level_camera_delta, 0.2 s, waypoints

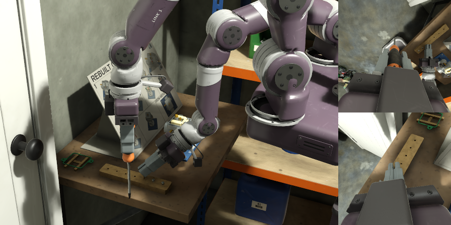R -49 804 1117, -76 63 -19, -25 0 97, 4. L -78 572 898, 1 100 0, -8 0 100, 32. Base. Camera 852, 1 48 88, 100 -3 0

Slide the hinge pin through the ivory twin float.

R501500499500500500502 L500500500500500500491 B500500500
